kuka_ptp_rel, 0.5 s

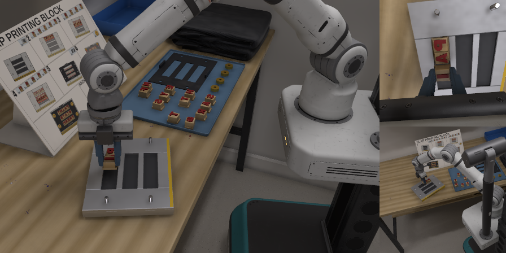R joints -31 44 81 0 55 -68, 604 322 59, 0 0 -100, -99 -16 0, 25. Torso joints 434. Camera 397 988 655, 4 -81 -59, -100 -8 5

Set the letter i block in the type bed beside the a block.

PTP_REL {A1 0.15, A2 1.23, A3 0.62, A4 0.00, A5 -1.85, A6 -0.14}
GRIP(19.0)
